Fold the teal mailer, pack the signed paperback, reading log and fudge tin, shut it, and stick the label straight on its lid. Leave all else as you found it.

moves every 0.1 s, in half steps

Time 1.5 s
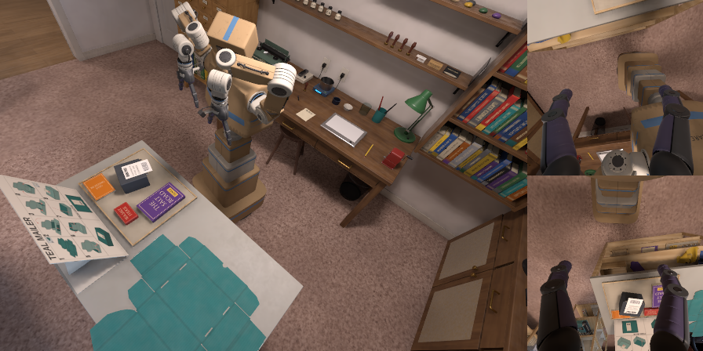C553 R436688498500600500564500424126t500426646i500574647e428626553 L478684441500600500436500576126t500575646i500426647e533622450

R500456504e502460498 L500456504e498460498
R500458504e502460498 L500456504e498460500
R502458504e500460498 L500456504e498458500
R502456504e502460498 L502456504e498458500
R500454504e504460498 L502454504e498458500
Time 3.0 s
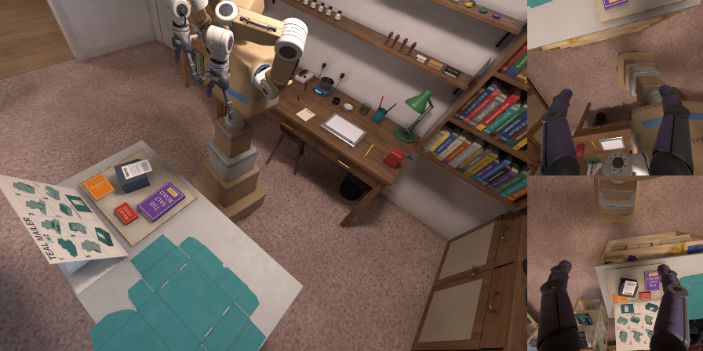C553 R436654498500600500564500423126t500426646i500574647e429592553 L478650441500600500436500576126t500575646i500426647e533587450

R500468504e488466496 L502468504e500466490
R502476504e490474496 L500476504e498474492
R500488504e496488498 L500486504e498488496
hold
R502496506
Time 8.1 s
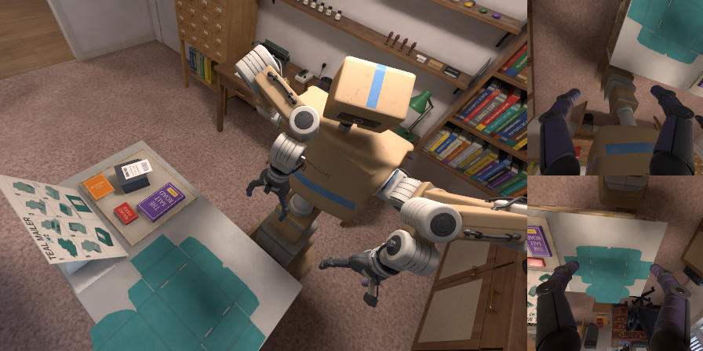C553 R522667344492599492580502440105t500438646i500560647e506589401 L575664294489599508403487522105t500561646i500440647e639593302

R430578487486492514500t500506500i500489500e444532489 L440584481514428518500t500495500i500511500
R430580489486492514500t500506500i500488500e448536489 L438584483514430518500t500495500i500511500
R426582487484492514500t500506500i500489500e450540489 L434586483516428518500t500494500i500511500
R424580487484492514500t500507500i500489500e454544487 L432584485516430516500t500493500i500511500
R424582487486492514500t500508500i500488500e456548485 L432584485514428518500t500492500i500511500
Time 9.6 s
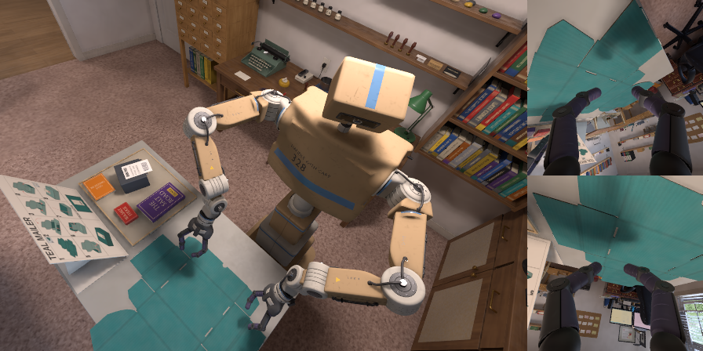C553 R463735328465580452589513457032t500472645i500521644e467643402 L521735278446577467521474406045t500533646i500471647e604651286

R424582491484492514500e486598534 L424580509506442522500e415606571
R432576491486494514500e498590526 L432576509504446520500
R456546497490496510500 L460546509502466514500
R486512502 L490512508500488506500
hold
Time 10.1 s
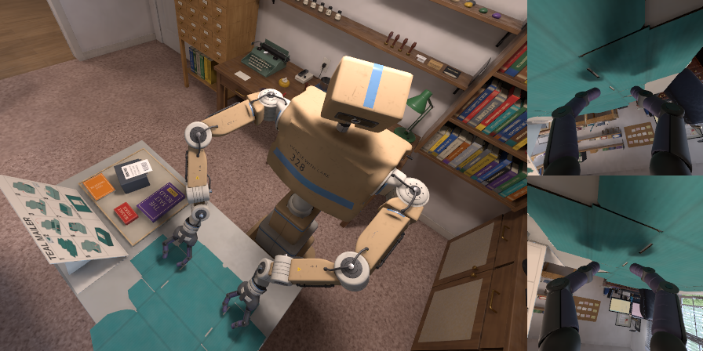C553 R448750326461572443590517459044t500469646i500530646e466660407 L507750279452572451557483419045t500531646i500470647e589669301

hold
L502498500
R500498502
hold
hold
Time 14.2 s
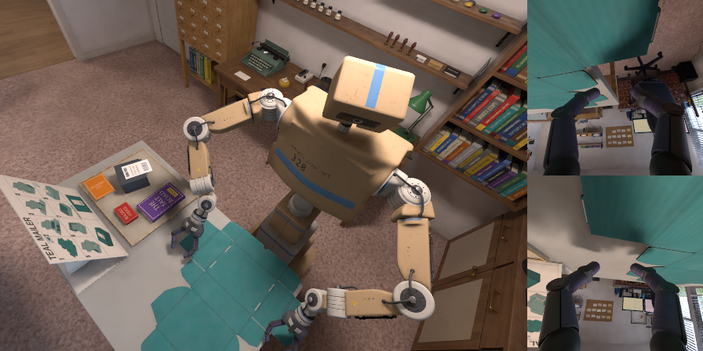C553 R452751335460572443585505447046t500469646i500531647e462668421 L547752258452572450568495427045t500531646i500469646e625663283

hold
hold
hold
hold
L502496502
R504498502 L502496504
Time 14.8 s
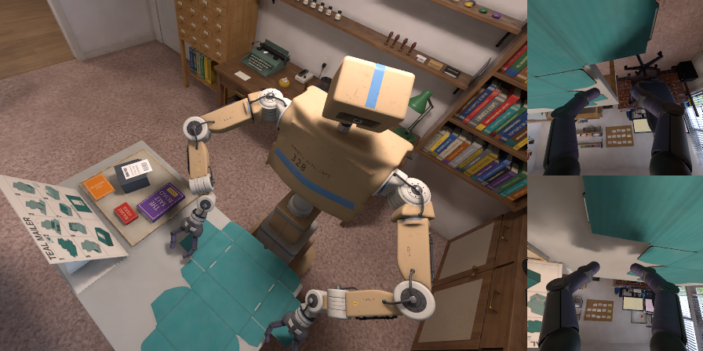C553 R452751335460572443585505447046t500469646i500531647e462668421 L547751257452572450568495427045t500531646i500469646e625663283

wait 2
L502496502
hold
R502508498 L506506502
R504526492 L512526502
R504534490e516518474 L514534502
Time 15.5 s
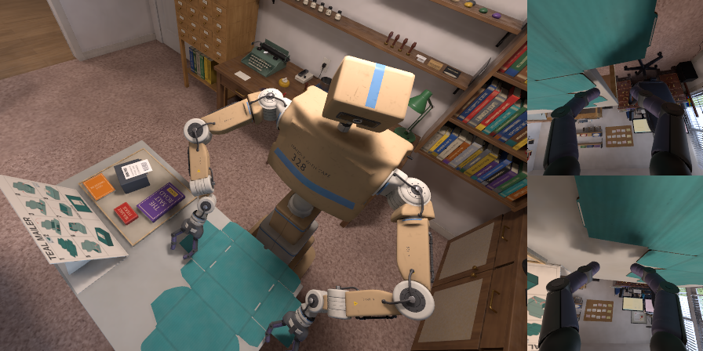C553 R453754334460572443585505447046t500469646i500531647e463670420 L548754258452572450568495427045t500531646i500469646e625664283

R504526496 L510528502
R502514502 L504516504
hold
R506502510 L506500510
R518502520 L514500520
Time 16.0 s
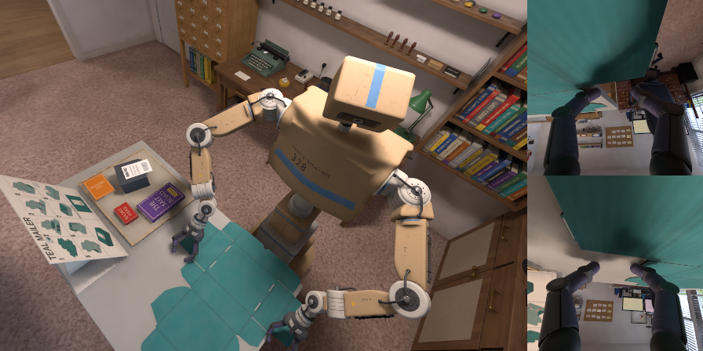C553 R453758334460571442585505447045t500469646i500530646e464672418 L549758258451572450568495427043t500531646i500471646e625667284

R526502530 L522498528i500498501
R527502536i500501501 L522496532i500497501
R531502540 L525498538e524510500
R537502549 L531498544i500495501
R541504553i500502501 L535498546
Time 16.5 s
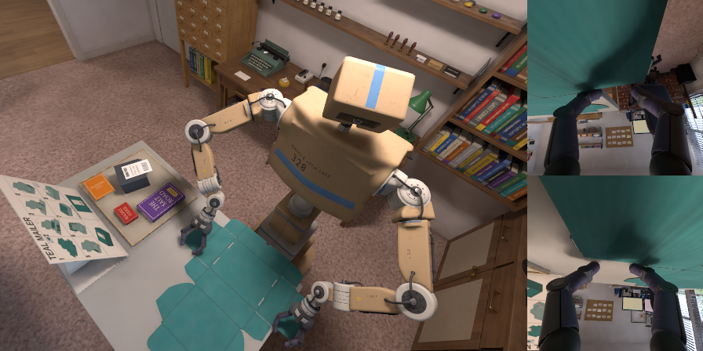C553 R461758343460571442585504447044t500469646i500529646e462672424 L556758267452572450568495427042t500531646i500473646e631668284

R541504553e496500518 L535498548i500493501e530512504
R541504553e496498516 L537498551e534516506
R541504555i500503501e498502516 L535498550i500492501e536520508
R537504553e500508518 L535500546i500492501e532520508
R533504544e502514520 L531502540i500492501e524518508
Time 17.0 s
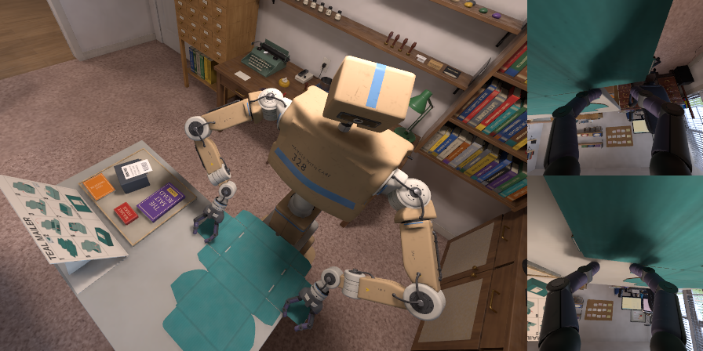C553 R471758356460571442585504447045t500469646i500530647e461672430 L565758279452572450568495427043t500531646i500471646e640672285

R526504532e504514516 L522502528i500492501e516514506
Ri500503500 L512502514
Li500492501
R502504506 Li500492501
L500502506500502498500
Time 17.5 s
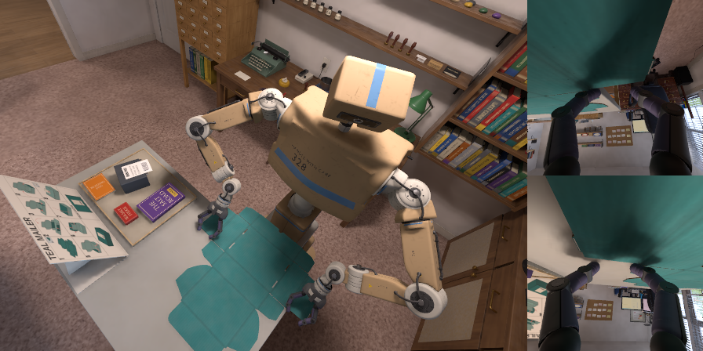C553 R474758359460571442585504447045t500469646i500530646e461674432 L568758282451572450568495427044t500531646i500470646e642674286

hold
Li500491502
hold
L500500506
Ri500503501e498506504 Li500490502e502506498
R504502508e494512510 Le506512496
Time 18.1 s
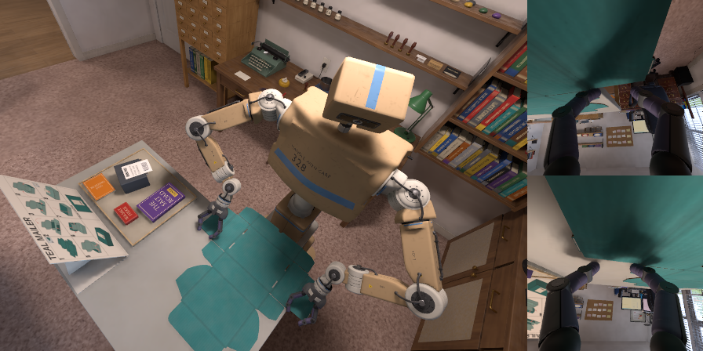C553 R474758359460571442585504447045t500469646i500530646e461674432 L568758282452572450568495427044t500531646i500471647e643674286

Re494518512 Le508514494
R502502506e494520514 Le510516494
Re494522514 Li500489501e510518496
Re496520510 Le508516496
R502504504e498516506 L500502504e502512498
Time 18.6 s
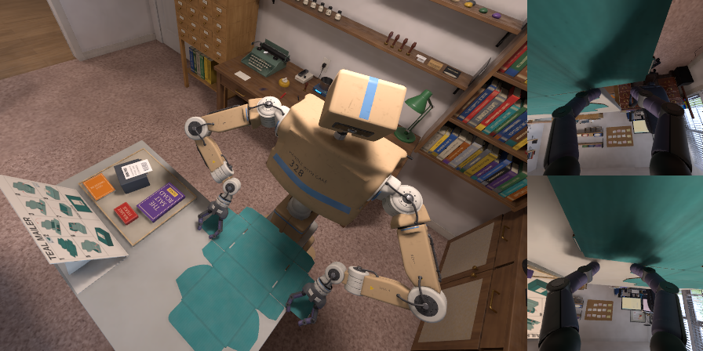C553 R474758359460571442585504447045t500469646i500530646e459679436 L568758282452572450568495427044t500531646i500471646e646678285

R502504504i500503501
Li500488501
hold
hold
R494496500498498484500i500504501 L492480518512508504500t500499500i500498501
R486490496494496468500 L486462534524514510500t500493499i500509499
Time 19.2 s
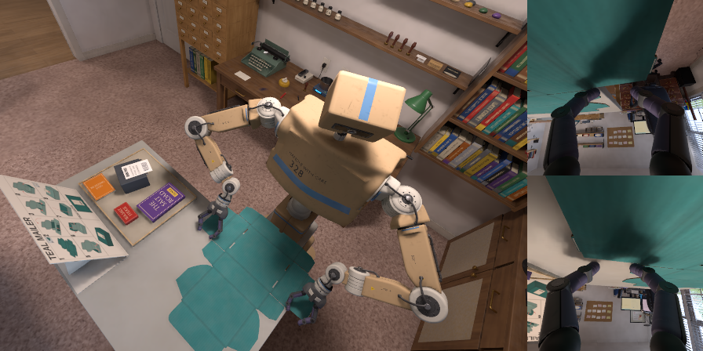C553 R474758359464573442585500448046t500469646i500531647e459679439 L567756284449573454566499425048t500531646i500466647e648677285

R482484496493498462500i500501500 L485464560526514510500t500484496i500526493
R484480492493498460500i500498499 L483478588524512510500t500482495i500529490
R484480482493496458500 L481488600522512510500t500500501i500502501e482510498
R482480474491496456500 L481492602524512510500i500489505e478516500
R483480464491496454500i500499500 L481494604524512508500
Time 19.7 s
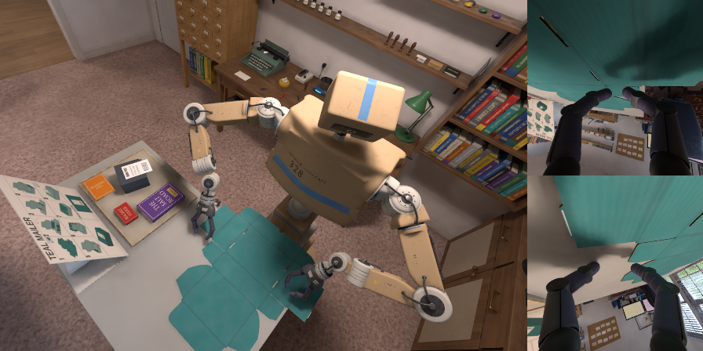C553 R470754354495576436579464451046t500469646i500531646e456673447 L561751306438575477556523421020t500521645i500484645e648677284

R483478456491496452500 L481494602522512508500t500501501i500494502
R485480452491496450500e498496466 L481494604522512510500
R483482454491496450500 L481494604524514510500t500497500i500502500
R483484452489496452500 L481494604524514510500t500496499i500508498
R485488454489498452500 L481496602524512510500t500497500i500503500
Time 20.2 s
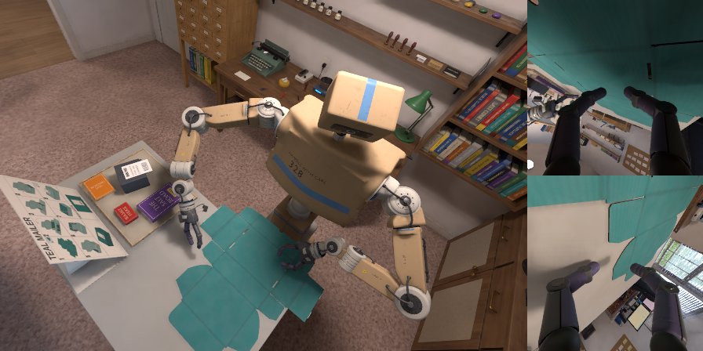C553 R466749341530565430556429457045t500469646i500531647e457674438 L555750335431572501545544422023t500520645i500481646e641688288

R483488454489498452500 L481500602524512512500t500494498i500509497e474550528
R485490454489496454500 L481506594522510512500t500499501i500499501
R495498458490496464500 L483516566512502508500t500496499i500508498
R504504464494498476500 L488526536502496506500t500502502i500496502
R516510474496500488500 L490532518496492506500t500502501
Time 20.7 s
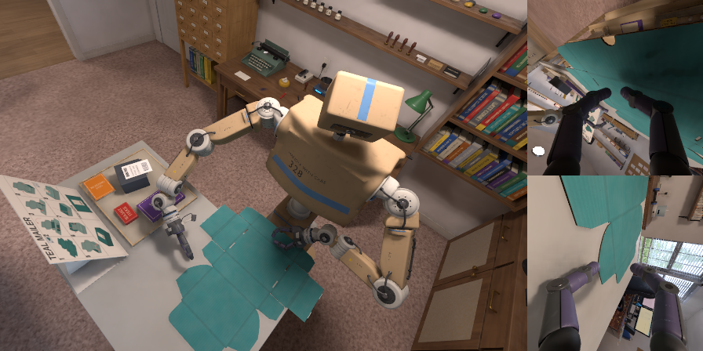C553 R464748329553544427526410464045t500469646i500531647e465684418 L549753355426566513537557427012t500516645i500487645e636703297

R526512478 L492530512496490504500
R538508473496498500500 L498518508
R550502465496498498500 L500508502498498502500
R559498459496498498500 Lt500502501
R559496463496498498500 L500494500498498502500
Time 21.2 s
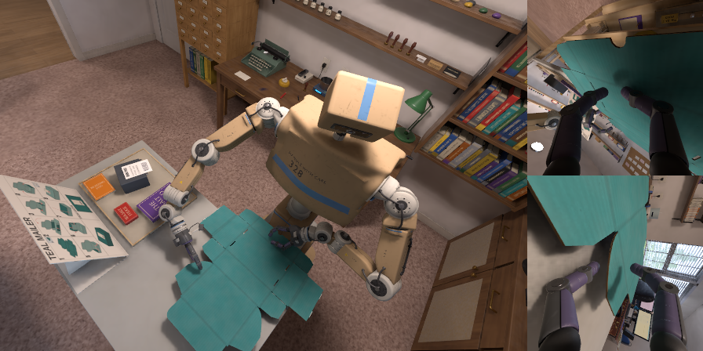C553 R475750320555540427524408468045t500469646i500531647e470688411 L548758356424564509539557427018t500517645i500482647e636709303

R536494479496498500500 L486472498496490504500t500503501
R516494496496496500500 L466454490494482506500t500504501
R504494504496496500500 L438462473490476508500t500502500e452526533
Rt500501500 L417484457488474508500t500499500
R502494504498498500500 L409498449488474510500
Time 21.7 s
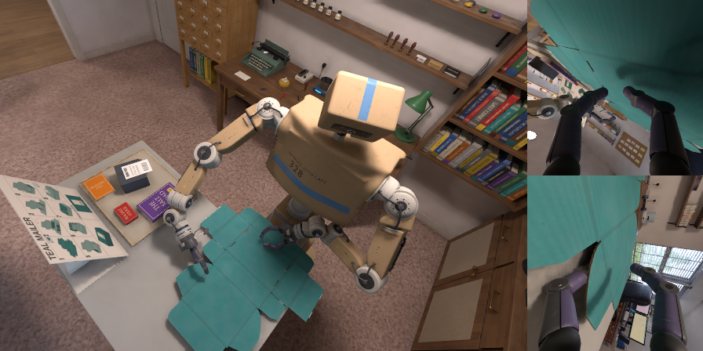C553 R479750317557538427524407471046t500468646i500531647e472689409 L535751350421560492548554431021t500520646i500482647e627714310

R504494504496496500500 L419508453490476510500
R504494504496496502500 L450526471494484506500
R504494504 L482540490
R506492504498498500500 L500530498t500501500
hold
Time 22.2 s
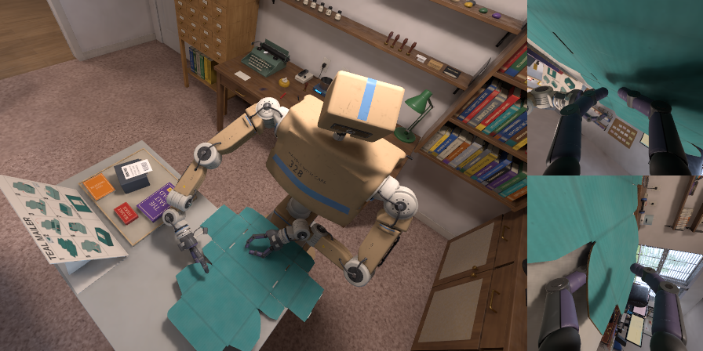C553 R479749318559536428525407474047t500467646i500531647e473689409 L523756342419556480553553434013t500511643i500482647e621716315

L504510504t500509503
Rt500503499 Lt500511504
R504492504496496504500 Lt500513505
R514464518474480516500t500504499 Lt500515505
R523436536452462529500 Lt500516505
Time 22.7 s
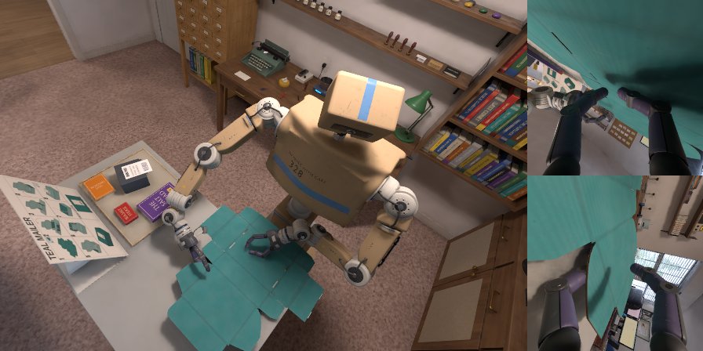C553 R481747319562533429532406484047t500467646i500531647e471688410 L523756342419556480553553434013t500511643i500482647e621716315

R533430550441458539500 Lt500517505
R541434559439462543500t500505500 Lt500519506
R549446567441470545500 Lt500520506
R555458571445476549500t500506499 Lt500521506
R559474575449478551500e469450566 Lt500521506
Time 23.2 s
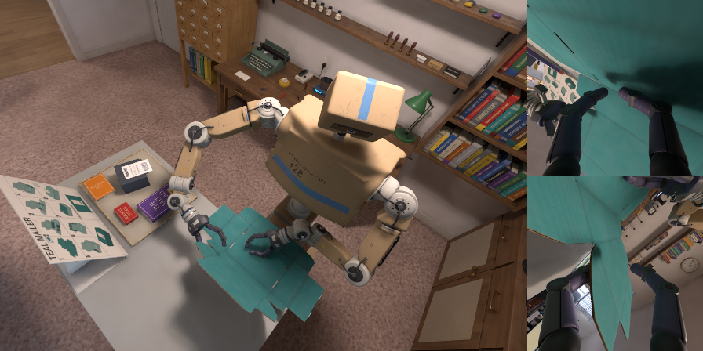C553 R491731335572525435562435544046t500468646i500531647e460679429 L523756343419555480553553434015t500513644i500482647e621716316

R559488575453478553500t500505499 Lt500522505
R557504575453478553500 Lt500523505
R555520573455476553500 Lt500524505
R551534571455476553500 L506514500t500524505
R543542563457476547500e504516534 Lt500525505
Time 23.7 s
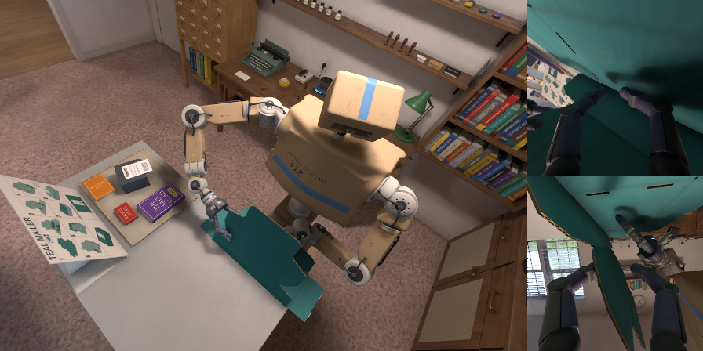C553 R506735355570532437568496573044t500470646i500531647e456670442 L523756343419555480552553434017t500515645i500482647e620716315

R531532542470482534500e506522528 Lt500525505
R516514518488494514500t500500499i500502500e504512514 Lt500525505
R496484486516516486500t500499499 Lt500525505
R477458458541534461500t500496500i500504500
R459450441553538447500t500495500 Lt500525505
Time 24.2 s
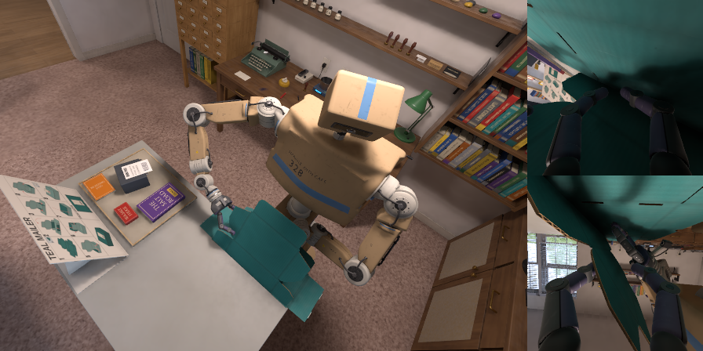C553 R507735356567534433572496570048t500468645i500533646e456672446 L523756343419555480552553434017t500516645i500482647e620716315

R447460437555534445500t500493500i500505500
R437472435555532443500t500494500
R429484439553530443500t500493500i500505500
R423498455551530445500 Lt500526505
R420508473549530447500i500505500
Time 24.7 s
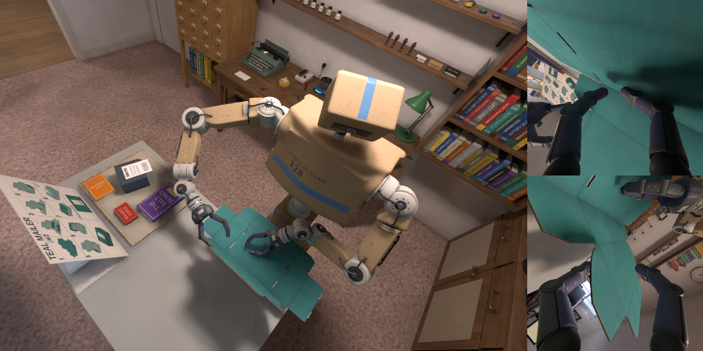C553 R488730340565534432567431529064t500458646i500539646e457674437 L523756343419555480552553434017t500516645i500482647e620716316

R418520495549532447500
R420530515549534445500t500498500i500504500
R430540527553538441500
R442546529553538439500
R470528518533524460500 Lt500526505
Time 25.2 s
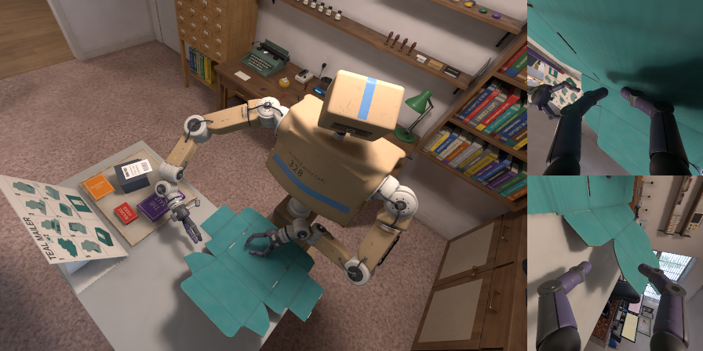C553 R468739343560534428520406472071t500456646i500543647e459681434 L523756343419555480552553434018t500516645i500482647e620716316

R492508506
hold
hold
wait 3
R504496498
Lt500527505
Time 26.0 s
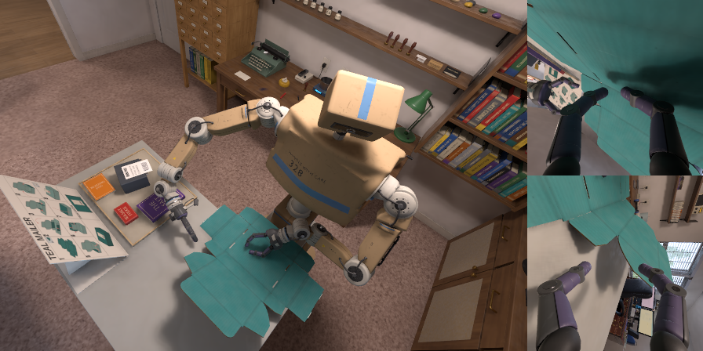C553 R466740344560534427514407467071t500456646i500543646e460682434 L523756343419555480552553434018t500516645i500482647e620716315

hold
hold
R532524498508506490500
R562544497516510480500t500501500
R574528493514508486500 L506516498502500496500
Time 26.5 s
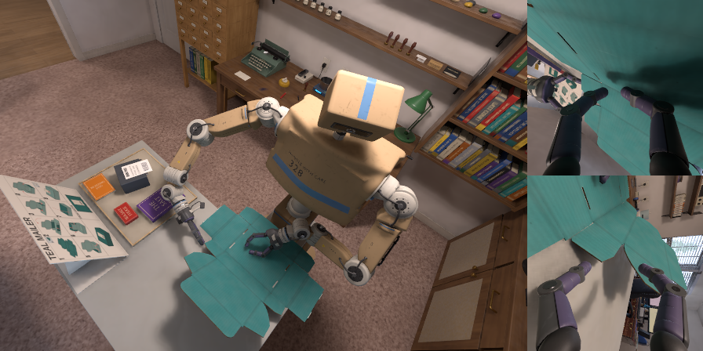C553 R475746343560534427504408460071t500456646i500543646e461685435 L523756343419555480552553434018t500516645i500482647e620716315

R572496489t500502500i500498500e498500524
R568468499506504504500t500501500i500499500 Le500498494
R568452509508506506500 L508516496502500498500t500526505
R570454497508506506500t500501500i500499500
R574468473508504506500 L508518498502500496500
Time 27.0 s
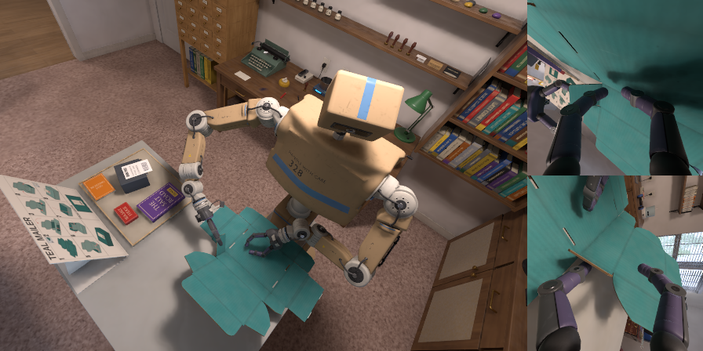C553 R493738342554542427506412454069t500457646i500542647e459682444 L523755343419556481552554434019t500517645i500482647e620716314

R569486449508506506500t500505500i500493500 L508518496
R555502443510506506500t500508500i500489499
R520504472t500509500i500488499 L508518496502500496500
R488500510500500500500t500500501i500503500
R459496545496498498500t500496501 L506518498502500494500t500525505
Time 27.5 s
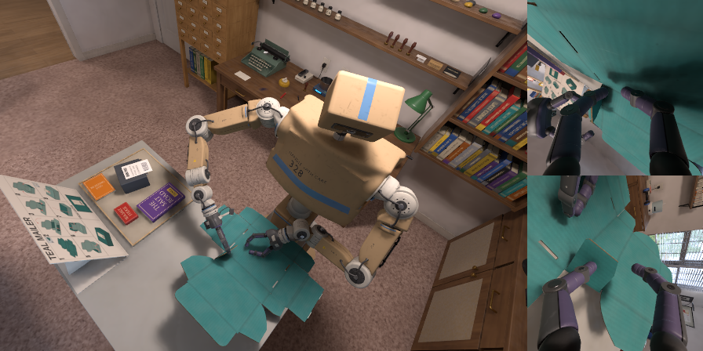C553 R498738336551546428507414450055t500463646i500535646e460683438 L523755343420557483553554435018t500517645i500482647e620715314

R449496567494498498500i500506501 L506516498504500494500
R471494588496500504500t500499500 L504510498512502488500
R503492602496504510500t500501499i500498500 L504504496520504482500
R535492604496506514500i500499500 L504498496522504480500
R559496599496506514500t500501500i500499500 L504496492520506480500t500521504
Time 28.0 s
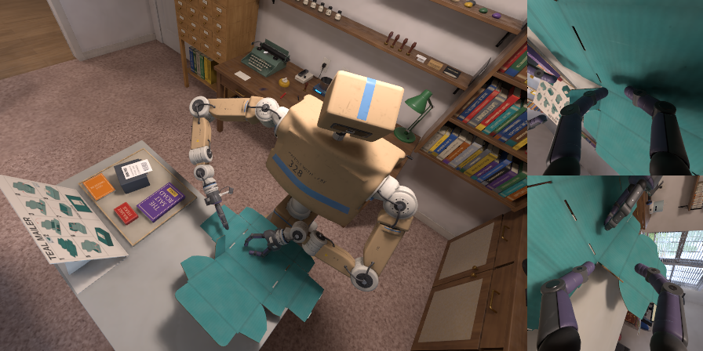C553 R496737361545547424512413453060t500461646i500538647e460677462 L522754343427568494557557441025t500524647i500482647e624715312

R577498583496506514500t500505500i500494499e517478568 L506496490520506480500t500518503
R589500571496506512500t500501500i500499500 L506494488522504480500t500513502
R597500567496506512500t500504499i500493499 L504494490524504478500t500510501
R597502565496506514500t500501500i500501500 L504492492522504478500t500506501
R599506561496506514500 L504490492524506478500t500502500e442468481
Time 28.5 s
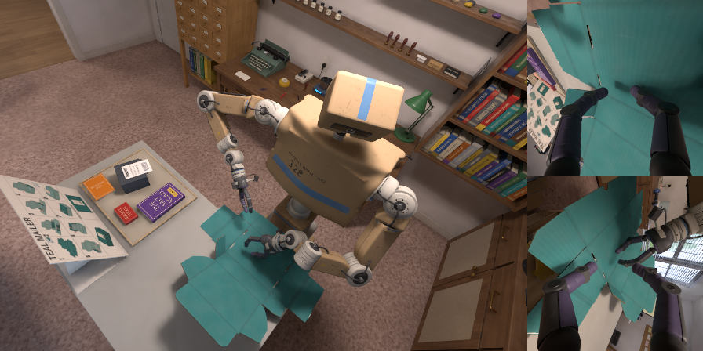C553 R520738381534550420521413455052t500465646i500533646e466676476 L522752342439578512565558450034t500532649i500482647e616715315

R599514555496506512500i500500501 L506488492526506476500t500498500e447454463
R595536539498508506500t500501500i500500501 L508494490524506476500t500491499e455450459
R588560517500510500500i500499500 L506502492520506480500t500488498e468458466
R576576491502510496500t500505500i500494499 L504514494512504488500t500490498e488474478
R562578469504508494500t500500501i500499500 L504524496t500494498e502488486
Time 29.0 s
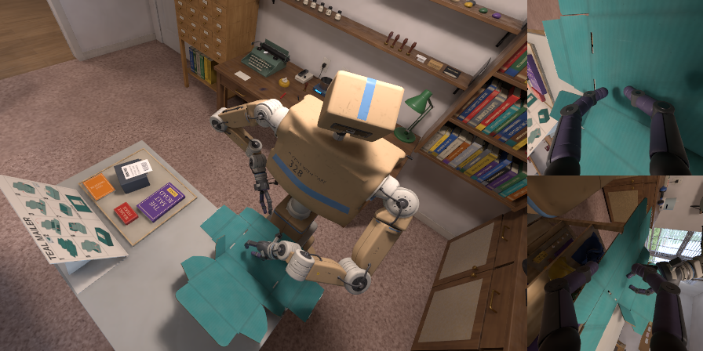C553 R542752386527550418518413453047t500468646i500531646e479699475 L523753340452583528571556457021t500520647i500482647e607705307

R533548436502500494500t500500501 L504524498e508498494
R507514412502494498500t500499500 L504522500
R495472436502490500500 L502516500t500503501
R492442474502486500500 Lt500507503
R488430486500480500500 Lt500510504
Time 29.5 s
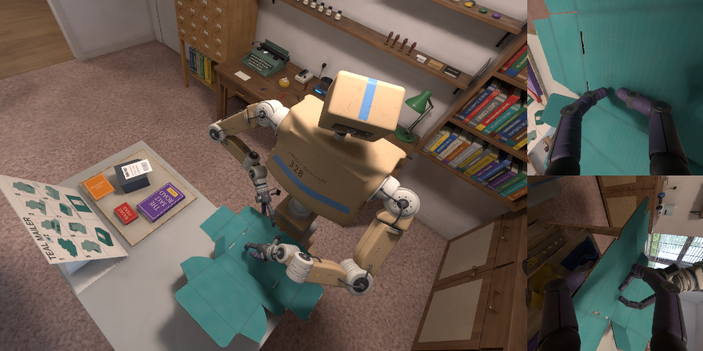C553 R544749372535550421520414454052t500464646i500533647e478705462 L523756340452583528571556457011t500510642i500482647e608705307

R480430478502476500500 L504506504500500500500t500513505
R472440466508478504500 Lt500516506
R467454454514484508500t500504500 Lt500518507
R463470443520488512500t500505500 Lt500520508
R461484439526492516500t500506499 Lt500522507
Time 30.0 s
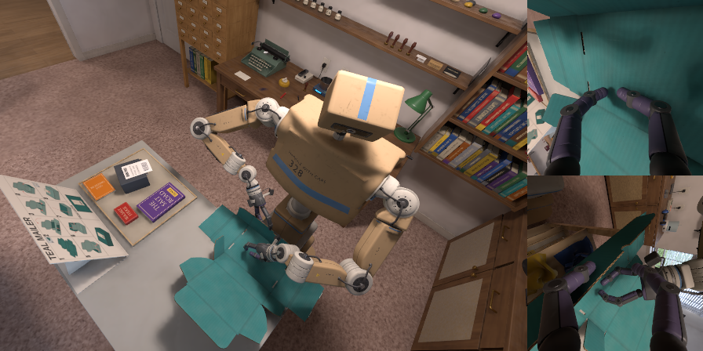C553 R537739361543561434532421448054t500462647i500533647e463689445 L523756340451583528571556458013t500511644i500482647e608705306

R461500439526496518500t500508499 Lt500522507
R463510443524498518500e494436388 Lt500523506
R473510460518498514500t500506499e501454420 Lt500524506
R488504488506500508500t500501499i500503500 Lt500525506
R507494538480500498500t500498500 Lt500526506
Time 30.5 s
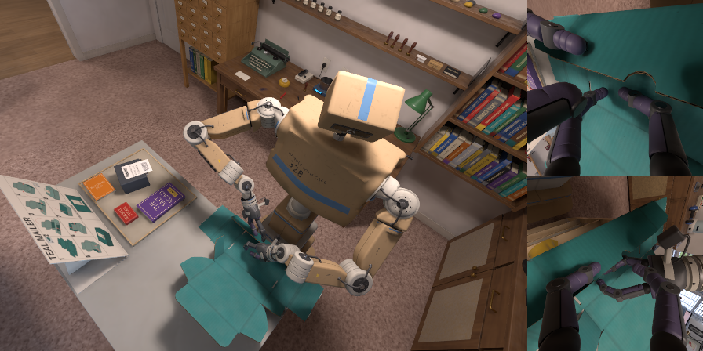C553 R531741353537573442540431439047t500470645i500534647e460678424 L522756340451582529571557458015t500513645i500482647e608705307

R519490584460502491500t500494501i500504500 Lt500527505
R505500604452502493500t500491501i500504500 Lt500528505
R483516602450500501500i500502500 Lt500528505
R463526591452498507500t500491500i500504500
R453528583458496507500t500496500
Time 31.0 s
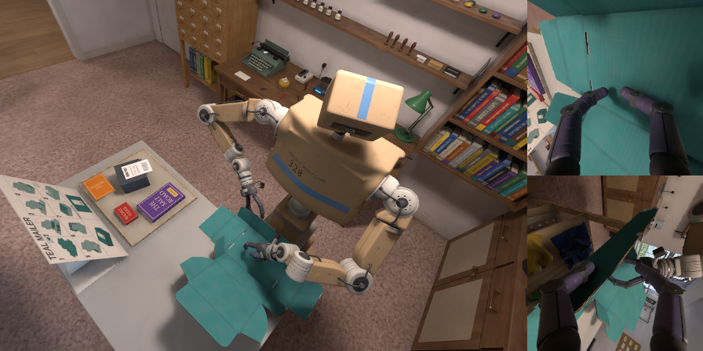C553 R527744377539544419539413471063t500459646i500539647e467687468 L522755340451582529571557458017t500516645i500482647e608705306

R447516557472494508500t500496500i500504500 Lt500527505
R446500525484490508500t500499500
R456484481498484506500
R473470444508478506500
R503466428514474510500e467490436
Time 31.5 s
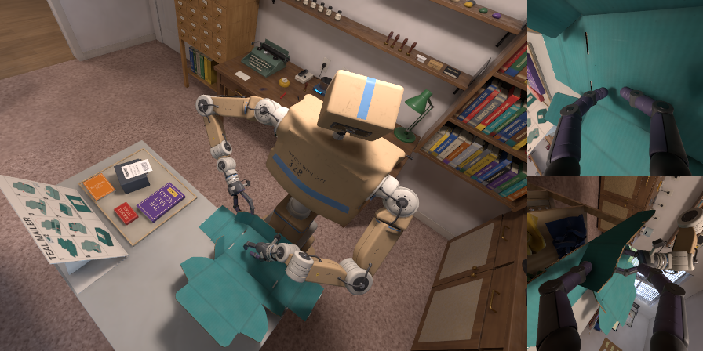C553 R516742375549542423547413483068t500457646i500542647e465679473 L522755340451582529571557458017t500515645i500482647e608705306

R531470426518472512500
R559484439518472514500
R573496455516472514500
R542500483510482510500
R496498510502496502500t500502500 Lt500528505
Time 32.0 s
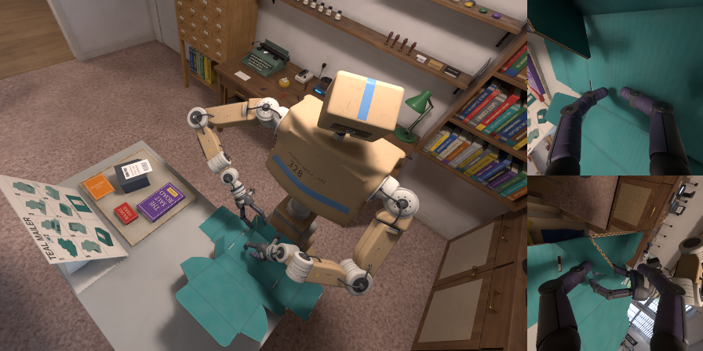C553 R528740364558556440559421484068t500457646i500542647e459682451 L522755340451582529571557458017t500515645i500482647e608705306

R459496537498506496500
R439496551494512494500
R453496537 Lt500528504
R482498516498504498500
Rt500499500
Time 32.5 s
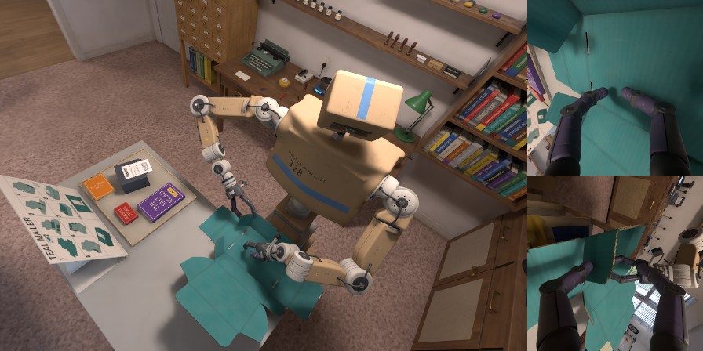C553 R517739372556552435555419483067t500458646i500542647e460676464 L522755340451582529571557458018t500517644i500482647e608705306

Lt500527505
hold
hold
R512504520492520488500t500499500i500501500
R519510538486540476500t500498500i500503500 L512514500
R515520548484548472500 Lt500527506
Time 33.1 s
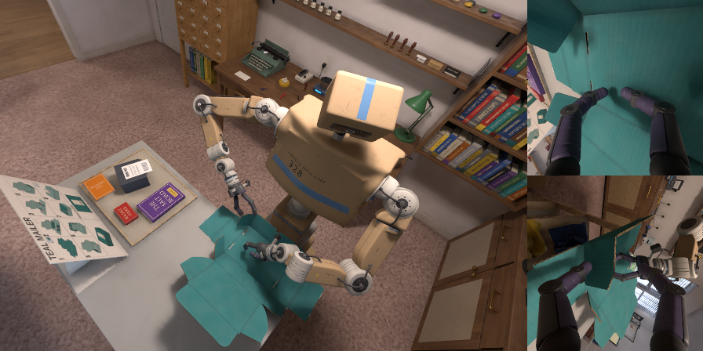C553 R519740376550544426545413479070t500456646i500543647e464678471 L522755340451582529571557458018t500516644i500482647e608705307

R509532546484548472500t500498500
R495560544486542476500
R483584542488534480500t500498500i500501500e538568501 L512514500
R479596538488530484500i500501500e544578491
R478600536490530484500i500502500
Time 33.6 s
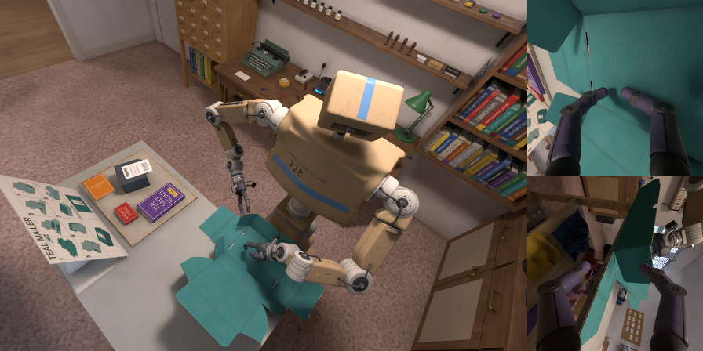C553 R515758387528526408517404478074t500454646i500545647e474694475 L522755340451582529571557458018t500517644i500482647e608705306

R476598530490530482500t500499500
R474594520490530484500t500498500i500502500
R470562488492520490500i500502500
R469526458494510496500 Lt500526506
R473480456502502500500
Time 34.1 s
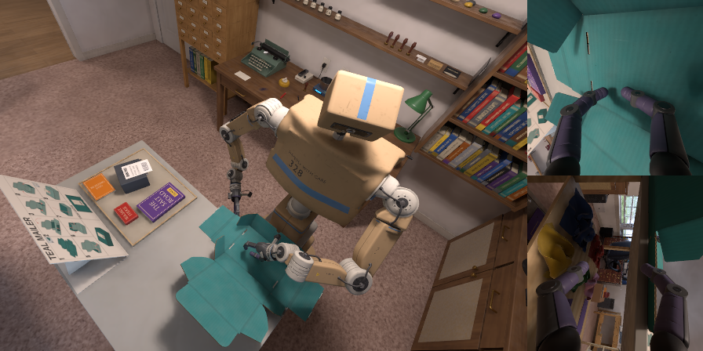C553 R506777386513515402502401485079t500452646i500547647e491712470 L522755340451582529571557458018t500517645i500482647e608705306

R482446474512494502500
R488428486520478504500 Lt500526505
R492422492526462506500
R490414492530456508500i500503499
R490408492530454510500i500504499
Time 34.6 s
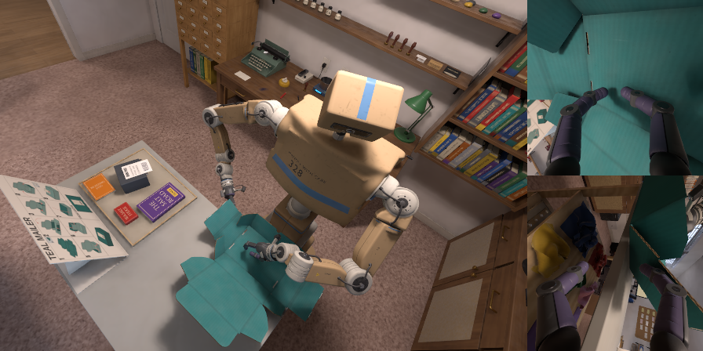C553 R503760382532533411511406469077t500452646i500545647e469689473 L522755340451582529571557458018t500516645i500482647e608705306

R498404488528456514500 Lt500525505
R510408482528460514500i500505500e468420492
R524412472528464516500
R534424468526470516500i500505500
R532444470520478514500i500505500
